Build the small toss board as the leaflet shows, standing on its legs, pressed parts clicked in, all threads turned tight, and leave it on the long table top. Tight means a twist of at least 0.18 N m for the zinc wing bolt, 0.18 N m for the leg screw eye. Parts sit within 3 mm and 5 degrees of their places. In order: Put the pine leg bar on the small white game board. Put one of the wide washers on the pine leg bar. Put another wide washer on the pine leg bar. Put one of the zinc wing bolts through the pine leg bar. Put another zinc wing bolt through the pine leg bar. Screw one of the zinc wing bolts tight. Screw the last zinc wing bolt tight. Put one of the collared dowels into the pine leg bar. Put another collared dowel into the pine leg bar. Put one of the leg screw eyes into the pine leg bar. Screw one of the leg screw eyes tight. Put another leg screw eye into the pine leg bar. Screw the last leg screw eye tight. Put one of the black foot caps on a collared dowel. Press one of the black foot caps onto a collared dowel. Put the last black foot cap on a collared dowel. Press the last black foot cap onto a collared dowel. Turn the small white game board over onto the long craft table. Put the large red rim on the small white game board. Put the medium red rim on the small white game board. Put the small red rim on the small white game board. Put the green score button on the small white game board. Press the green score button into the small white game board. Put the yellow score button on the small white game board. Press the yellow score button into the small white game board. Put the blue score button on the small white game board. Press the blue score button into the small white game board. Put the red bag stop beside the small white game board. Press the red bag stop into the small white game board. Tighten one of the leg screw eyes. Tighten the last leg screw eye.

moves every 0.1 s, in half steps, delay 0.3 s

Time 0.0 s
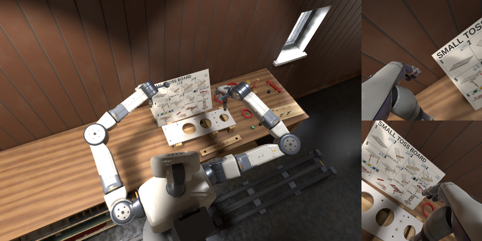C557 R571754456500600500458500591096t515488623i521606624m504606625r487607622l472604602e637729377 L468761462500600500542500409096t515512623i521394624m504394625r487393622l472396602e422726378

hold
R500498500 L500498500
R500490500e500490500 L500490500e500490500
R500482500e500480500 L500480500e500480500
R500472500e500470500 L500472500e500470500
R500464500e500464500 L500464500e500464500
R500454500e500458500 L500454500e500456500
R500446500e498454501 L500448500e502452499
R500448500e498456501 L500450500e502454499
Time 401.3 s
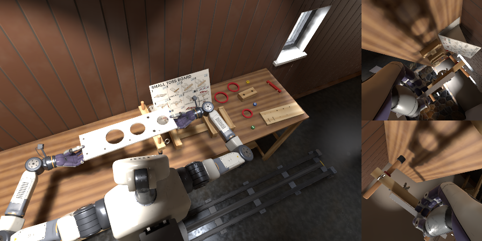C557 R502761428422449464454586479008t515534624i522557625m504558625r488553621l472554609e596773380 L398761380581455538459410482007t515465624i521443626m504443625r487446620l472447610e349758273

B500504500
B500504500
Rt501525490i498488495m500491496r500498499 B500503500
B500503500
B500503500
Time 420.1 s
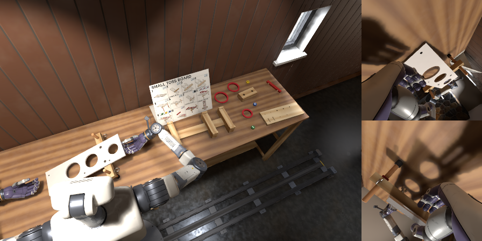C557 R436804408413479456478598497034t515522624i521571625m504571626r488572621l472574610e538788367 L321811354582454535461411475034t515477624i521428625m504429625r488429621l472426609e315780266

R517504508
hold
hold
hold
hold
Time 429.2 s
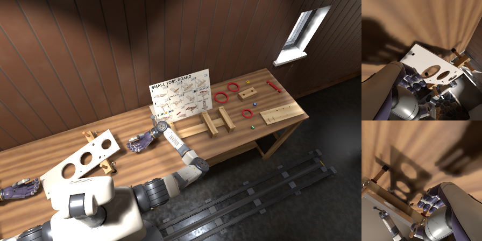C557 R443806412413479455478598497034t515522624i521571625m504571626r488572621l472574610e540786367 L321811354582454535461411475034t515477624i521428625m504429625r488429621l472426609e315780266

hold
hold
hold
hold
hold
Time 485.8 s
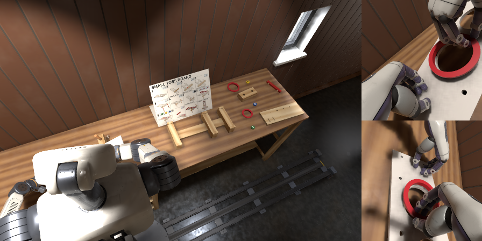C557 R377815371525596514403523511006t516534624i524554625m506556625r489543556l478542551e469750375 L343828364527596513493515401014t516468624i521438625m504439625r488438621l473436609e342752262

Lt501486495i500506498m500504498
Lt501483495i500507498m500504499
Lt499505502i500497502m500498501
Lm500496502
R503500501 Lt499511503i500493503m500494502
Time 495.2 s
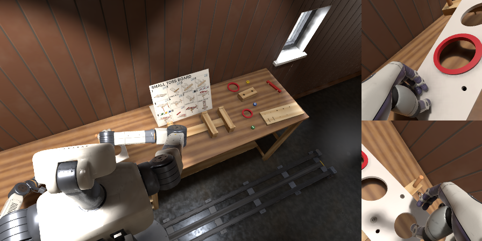C557 R423784399517598503436509576035t515521624i523571625m506572626r490540566l478540559e511741390 L343829363525596513494515401016t514470625i521439625m504438625r488438621l473436609e342751261

R605444550502540506500e589456489
R605442550503540508500t500499500i500501500e585450484
R604444549503540508500e585448480
R606444548503540508500e583440476
R604444549503538508500 L500500500
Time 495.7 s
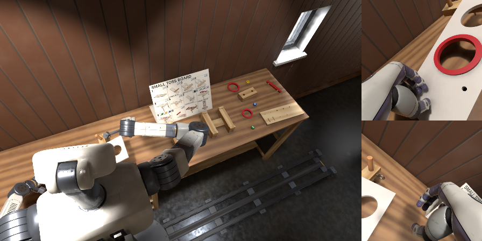C557 R450769411510599500466503594033t515523624i523571625m506571625r490540566l479539559e534731388 L343828363525596513494515401015t515468624i521439625m504438625r488438621l473436609e342751261

R602444550503538508500
R590452541502534506500
R568464530501526504500 L497498499
R538478518501514502500 L497494499
R516490509501506502500 L494486499
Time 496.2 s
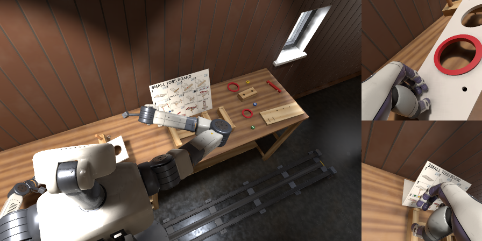C557 R477755423503600501501499600034t515522624i524571625m506571625r490540566l479539559e555716382 L343828363525596513494515401015t515468624i521439625m504438625r488438621l473436609e342751261

R505498504500502500500 L499472498
L502450499498502504500
L514424500496504508500
L529398505495504511500e470460479
L540384507494504513500
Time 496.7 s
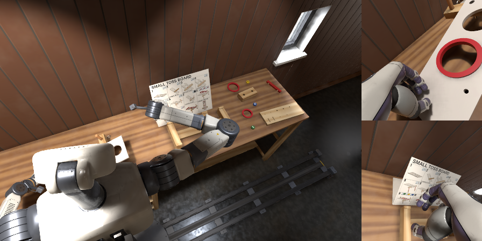C557 R484751427501600501510499599034t515522624i524571625m506571625r490540566l479539559e561709378 L342823362525596513494515401015t515468624i521439625m504438625r488438621l473436609e340750259

L543378510493504514500
L543378510491506516500
L543378510491506516500
L543378510493506514500
L543380510493506514500
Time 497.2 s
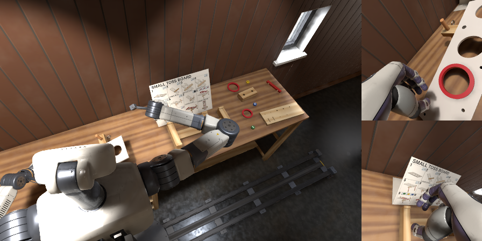C557 R484751426501600501510499599034t515522624i524571625m506571625r490540566l479539559e561709378 L350796364514599507489509401015t515468624i521439625m504438626r488438621l473436609e333740255

L536396507493504512500
L528424506494504509500
L517454503496504505500
L508480502
R497500499
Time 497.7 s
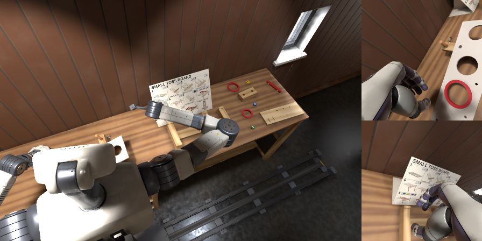C557 R484751427501600501510499599034t515522624i524571625m506571625r490540566l479539559e561709378 L360767365501600501484501401015t515468624i521439625m504438626r488438621l473436609e327736264

L500502500500500500500
hold
L500500500
hold
hold
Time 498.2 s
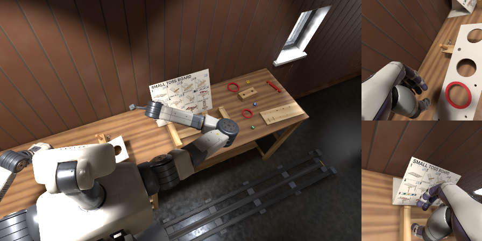C557 R484751426501600501510499599034t515522624i524571625m506571625r490540566l479539559e561709378 L361763366499600500483500401015t515468624i521439625m504438626r488438621l473436609e326736268

R502500499
hold
R502500499
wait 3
B500498500
B500494500
B500488500
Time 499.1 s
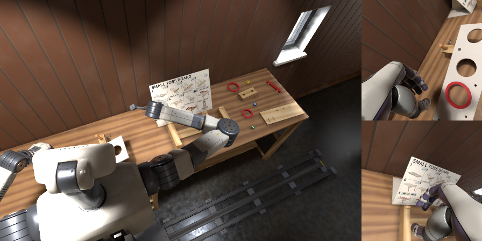C557 R484751426501600501510499599034t515522624i524571625m506571625r490540566l479539559e561709378 L361763366499600500483500401015t515468624i521439625m504438626r488438621l473436609e326736268

B500481500
B500474500
B500468500
B500462500
B500458500
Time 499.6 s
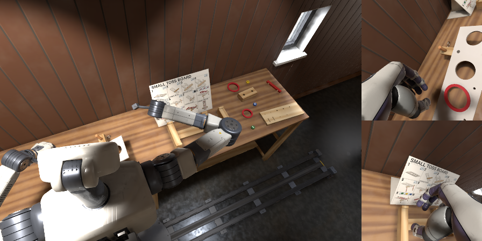C557 R488751428501600501510499599034t515522624i524571625m506571625r490540566l479539559e566709380 L365763367500600500483500401015t515468624i521439625m504438626r488438621l473436609e331736270

B500453500
B500448499
B500444499
B500440500
B500436500
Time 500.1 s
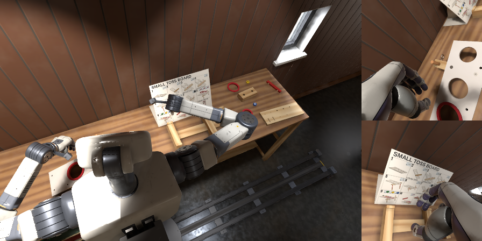C557 R508751437501600501510499599034t515522624i524571625m506571625r490540566l479539559e585709389 L385763377499600500483500401015t515468624i521439625m504438626r488438621l473436609e350736279

B500434500
B500432500
B500431500
B500429500
B500428500
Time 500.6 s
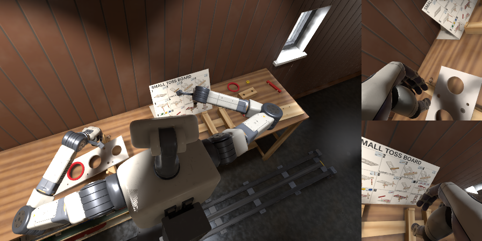C557 R539751452501600501510499599034t515522624i524571625m506571625r490540566l479539559e616709403 L416763391499600500483500402015t515468624i521439625m504438626r488438621l473436609e381736294

B500428499
B500430499
B500430500
B500431500
B500434500
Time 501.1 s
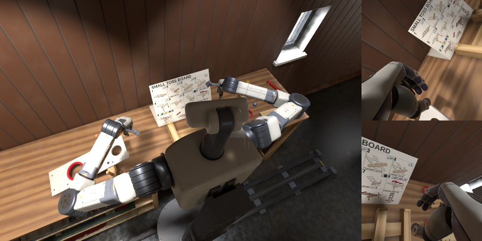C557 R575751468501600501510499599034t515522624i524571625m506571625r490540566l479539559e652709419 L452763408499600500483500402015t515468624i521439625m504438626r488438621l473436609e417736310

B500438500
B500442500
B500445500
B500449500
B500453500
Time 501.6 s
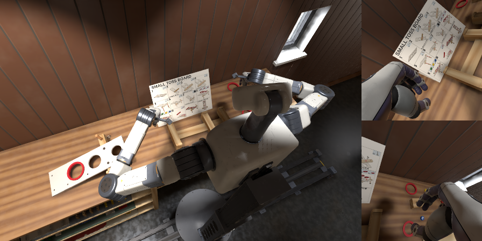C557 R609751484501600501510499599034t515522624i524571625m506571625r490540566l479539559e686709435 L486763423499600500482500402015t515468624i521439625m504438626r488438621l473436609e451736326

B500458499
B500465499
B500471500
B500476501
B500482500
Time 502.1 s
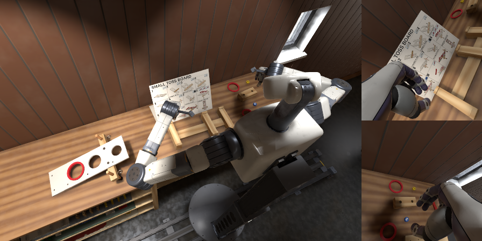C557 R634751495501600501510499599034t515522624i524571625m506571625r490540566l479539559e711709446 L511763435499600500482500402015t515468624i521439625m504438626r488438621l473436609e475736337

B500489500
hold
hold
hold
hold
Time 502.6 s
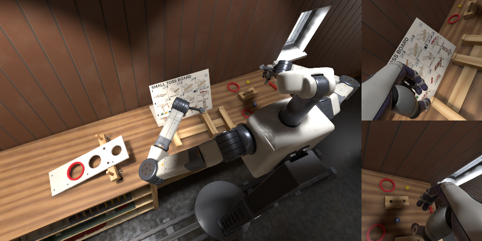C557 R645751500501600501510499599034t515522624i524571625m506571625r490540566l479539559e722709451 L522763440499600500482500402015t515468624i521439625m504438626r488438621l473436609e486736342

hold
hold
hold
hold
hold
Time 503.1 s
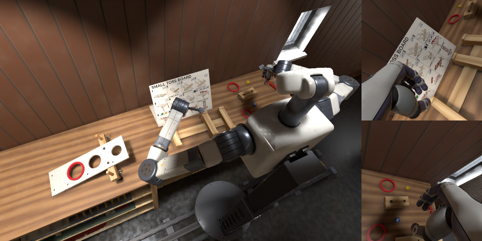C557 R644751500501600501510499599034t515522624i524571625m506571625r490540566l479539559e721709451 L521763439499600500482500402015t515468624i521439625m504438626r488438621l473436609e486736342

hold
R500508500e500508500 L500508500e500508500
R501522502e500522500 L501522502e500522500
R500540500e500536500 L500538500e500536500
R500552500e502546499 L500550500e501546497
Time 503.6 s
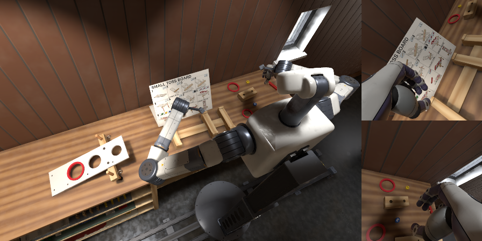C557 R644751500501600501510499599034t515522624i524571625m506571625r490540566l479539559e722709451 L521763440499600500482500402015t515468624i521439625m504438626r488438621l473436609e486736342

R500556500e501550497 L500556500e502550496
R500550500e500548500 L500552500e502548499
R500544500e500544500 L500544500e500544500
R500542500e500542500 L500542500e500542500
R500542500e500542500 L500542500e500542500
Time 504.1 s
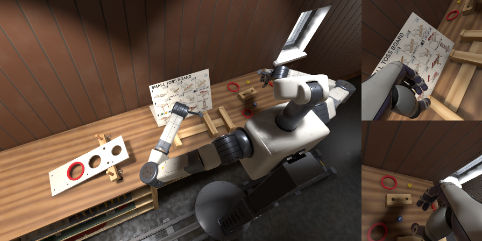C557 R644761500501600501510499599034t515522624i524571625m506571625r490540566l479539559e722718451 L521773440499600500482500402015t515468624i521439625m504438626r488438621l473436609e487745342

R500536500e500542500 L500536500e498542501
R500522500e499534503 L500522500e496534505
L500508500
hold
hold
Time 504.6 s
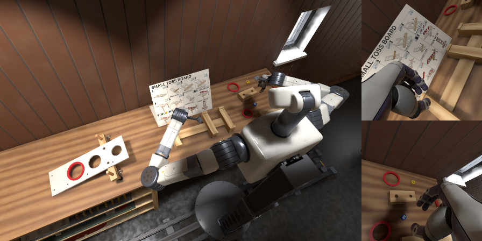C557 R644772500501600501510499599034t515522624i524571625m506571625r490540566l479539559e722729451 L521784440499600500482500402015t515468624i521439625m504438626r488438621l473436609e487756342

hold
hold
R493514512
R486530526t500505500i500498500m500498500r500500499
R477552549t500500501i501500500m500499500r500499500
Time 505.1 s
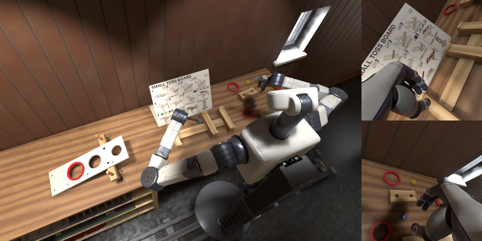C557 R644773500501600501510499599034t515522624i524571625m506571625r490540566l479539559e722731451 L521785440499600500482500402015t515468624i521439625m504438626r488438621l473436609e486758342

R469568566t500506499i500497499m500496499r500500499
R464580576t500499500i500500501m500501500r500500501
R463582578i500500501m500501500
R463582578i500501500
R463582578
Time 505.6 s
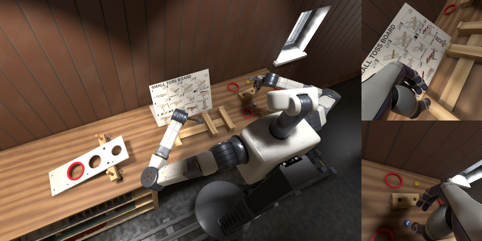C557 R640782509501600500510500599030t515525625i524570625m506569625r490540566l479539559e716739454 L521785439499600500482500402015t515468624i521439625m504438626r488438621l473436609e486758342

R463582578t500499500e433538523
R463582578
R463580578
R464576572
R471558558
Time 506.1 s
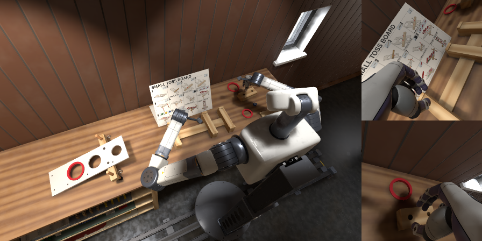C557 R631804529501600500510500599031t515524624i524570625m506570625r490540567l479540559e699751460 L521785440499600500482500402015t515468624i521439625m504438626r488438621l473436609e486758342

R480538539
R492518520
hold
hold
hold
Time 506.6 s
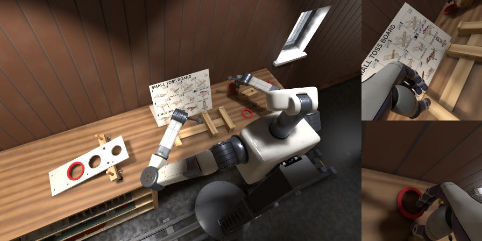C557 R623820545501600500510500599032t515523624i524570625m506570625r490540567l479540559e682758465 L521785440499600500482500402015t515468624i521439625m504438626r488438621l473436609e486758342

hold
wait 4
R498508501
R498516504
R498528504
R499536506
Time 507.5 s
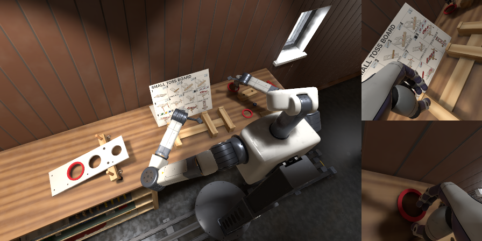C557 R623821546501600501510499599032t515523624i524570625m506570625r490540567l479540559e681758465 L521785440499600500482500402015t515468624i521439625m504438626r488438621l473436609e486758342

R499538506
R498532504
R499528503
R500526500
R502520499
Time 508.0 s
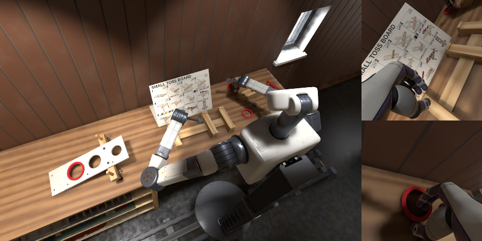C557 R622828547501600501510499599032t515523624i524570625m506570625r490540567l479540559e677761464 L521785440499600500482500402015t515468624i521439625m504438626r488438621l473436609e486758342

R502512499
R500506500
hold
hold
Rt500505500i500496500m500495500
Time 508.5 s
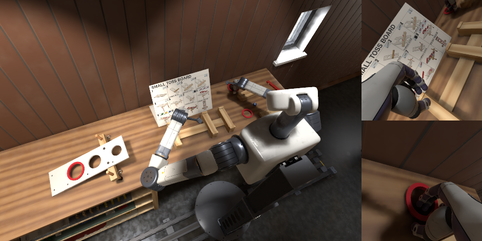C557 R622834547501600501510499599032t515523624i524570625m506570625r490540567l479540559e675762464 L521785440499600500482500402015t515468624i521439625m504438626r488438621l473436609e486758342

hold
Ri500496500m500495500
Rt500504500i500496500m500495500
Rt500504500i500496500m500495500
Rt500504500i500496500m500495500
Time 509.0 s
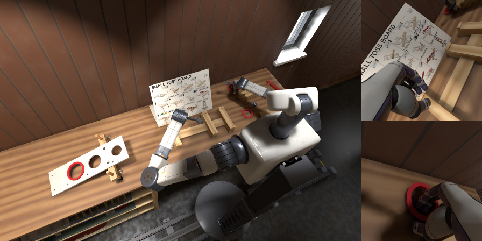C557 R622834547501600501510499599024t515527624i524567625m506566625r490540567l479540559e675762464 L521785440499600500482500402015t515468624i521439625m504438626r488438621l473436609e486758342

Rt500504500i500496500m500495500
Rt500504500i500496500m500495500
Rt500504500i500496500m500495500
Rt500499500i500496500m500499500
Rt500499500i500496500m500501500
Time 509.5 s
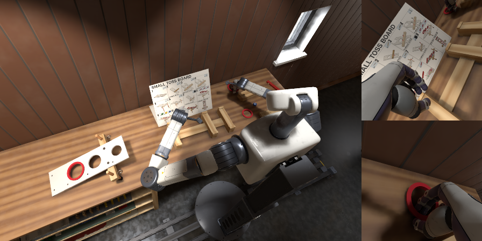C557 R622834547501600501510499599012t515533624i524561625m506558625r490540567l479540559e675762464 L521785440499600500482500402015t515468624i521439625m504438626r488438621l473436609e486758342

Rt500505499i500499500m500497499r500500499
Rt501513497i499498499m499494498r500500498l500500499
Rt501515495i499497498m499493497r500500497l500500497
Rt501513496i499495498r500500497
Ri499494498m500492497r500500497l501500498
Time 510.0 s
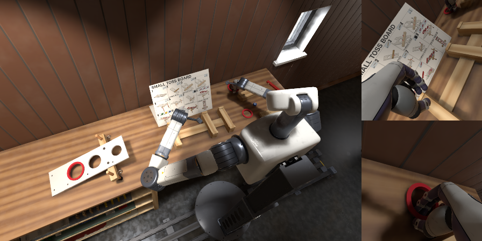C557 R622834547501600501510499599008t515533625i524557626m507557626r490540566l479540559e675762464 L521785440499600500482500402015t515468624i521439625m504438626r488438621l473436609e486758342

Rt501513496i499493498r500500497l501501498
Rr500500497l501501498
hold
Rr500500497l500500498
R500496500 L500490500
R500488500r500501497l500500498 L500470500
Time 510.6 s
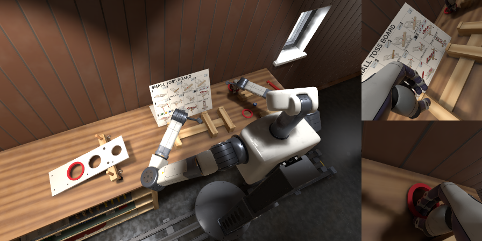C557 R622834547501600501510499599006t516535624i524557625m507556626r490540561l479540555e675762464 L521785440499600500482500402015t515468624i521439625m504438626r488438621l473436609e486758342

R497476495500496500500e514486507 L500440500
R492460488499492498500 L501410502
R485446469498484497500m499492496r499501499l500501499 L503404501
R470436443497470495500 L503424501
R460430421497458492500t500515495r499501499 L502454499
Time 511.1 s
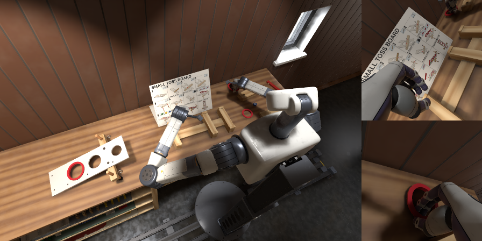C557 R622831546501600501509499600006t515535624i524557625m507556626r491541557l479541552e676761464 L521777440499600500483500402015t515468624i521439625m504438626r488438621l473436609e485756344

R454428408496450491500t501516495m499491496r500502499 L499480498
R452428405496448491500t501518494i498492497m499491495
R452426405496448491500
R452426405495448489500e516466513
R453426407495448489500 L501500502
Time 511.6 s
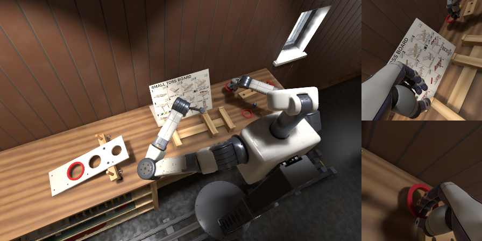C557 R613814529507600500477501597006t515535624i524558625m506556626r490542556l478542551e687756464 L522763440499600500482500402015t515468624i521439625m504438626r488438621l473436609e482752351

R452426405493448490500
R452428405493450490500 L500500500
R450426403495448489500
R450426406496448491500
R450426406494448492500
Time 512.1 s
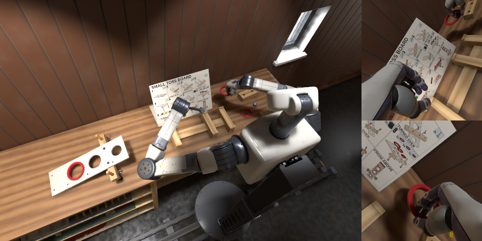C557 R601795505516599503437508577006t515535624i523558625m506556625r490543556l478542551e691749467 L522763440499600500482500402015t515468624i521439625m504438626r488438621l473436609e482752351

R450424403493448490500
R450424403495448489500e436468533
R452426405496450491500
R458436418496456491500
R468452437496466493500
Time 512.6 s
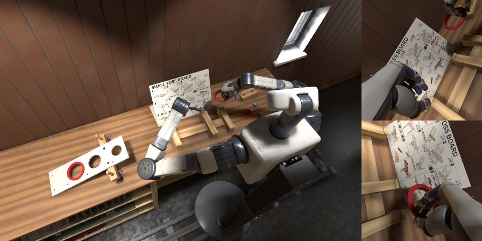C557 R589776481522597508410517541006t515535624i523558625m506556625r490543556l478542551e682744473 L522763440499600500482500402015t515468624i521439625m504438626r488438621l473436609e482752351

R480472463497480495500
R493488486499492498500
Rt500517494
hold
hold
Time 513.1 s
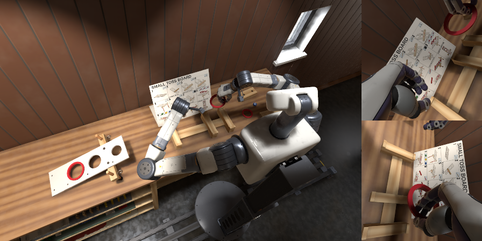C557 R581764465525596513404524513006t515535624i523558625m506556625r490543556l478542551e668738478 L521763440499600500482500402015t515468624i521439625m504438626r488438621l473436609e482752351

R497498499
R497490499e500490500 L500492500e501494502
R500476500e500476500 L500476500e501478502
R500460500e500460500 L500460500e500462500
R502448499e498452501 L502448499e499452503
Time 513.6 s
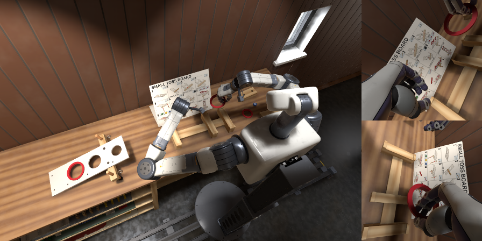C557 R581763465525596513404523513006t515536624i523557625m506556625r490543556l478542551e667737478 L521763440499600500482500402015t515468624i521439625m504438626r488438621l473436609e482752351

R500444500e498448501 L502442499e499450506
R500446500e498450501 L500446500e498452504
R500452500e500454500 L498454501e498454501
R500458500e500456500 L498460501e499456498
R500462500e502458499 L500460500e501458497
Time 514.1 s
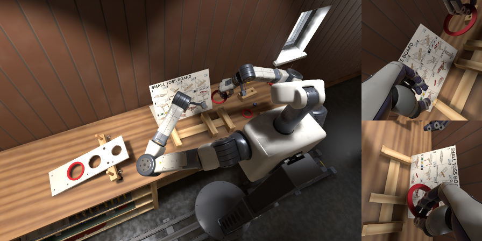C557 R581751465525596513404523513006t514536624i523557625m506556625r490543556l478542551e667727479 L522751440499600500482500402015t515468624i521439625m504438626r488438621l473436609e482743352

R500468500e503462498 L500468500e503460493
R500482500e503476498 L500482500e503474493
L500496500
hold
L500500500
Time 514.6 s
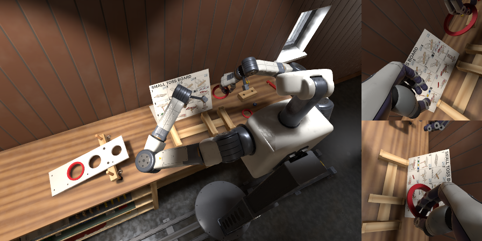C557 R581741465525596513404523513006t514536624i523557625m506556625r490543556l478542551e667716479 L522741440499600500482500402015t515468624i521439625m504438626r488438621l473436609e482731352

hold
hold
B500501500
B500506500
B500513500
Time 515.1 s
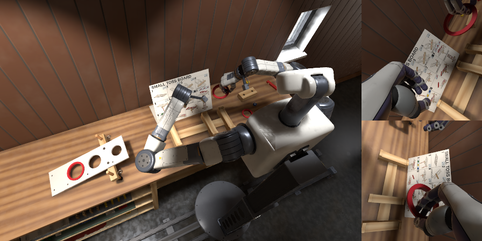C557 R581741465525596513404523513006t514536624i523557625m506556625r490543556l478542551e667715479 L522741440499600500482500402015t515468624i521439625m504438626r488438621l473436609e482730351

B500521500
B500529500
B500536501
B500542501
B500548500
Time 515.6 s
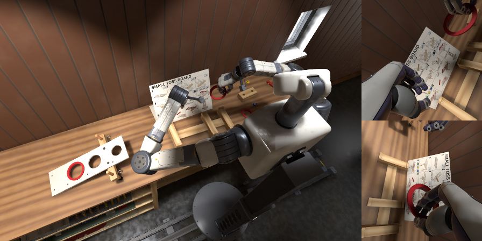C557 R575741462525596513404523513006t514536624i523557625m506556625r490543556l478542551e662715476 L516741437499600500482500402015t515468624i521439625m504438626r488438621l473436609e477730349

B500554500
B500559501
B500562501
B500566500
B500568500
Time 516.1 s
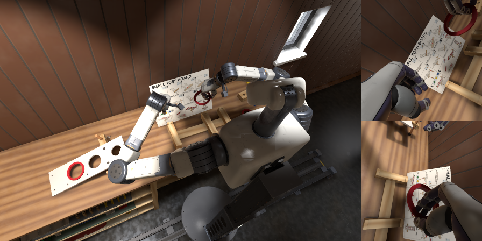C557 R551741451525596513404523512006t514536624i523557625m506556625r490543556l478542551e640715466 L492741426499600500483500402015t515468624i521439625m504438626r488438621l473436609e455730339

R500500500 B500569501
B500570501
B500570501
B500569500
B500568500
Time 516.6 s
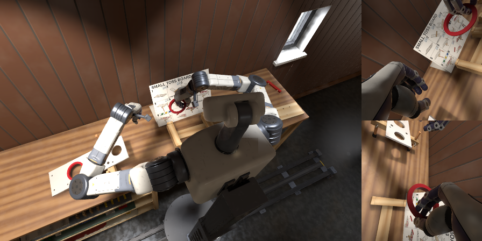C557 R517741435525596514404523512006t514536624i523557625m506556625r490543556l478542551e606715451 L458741410499600500483500401015t515468624i521439625m504438626r488438621l473436609e422730323

B501565501
B501560501
B500556501
B500551500
B500545500
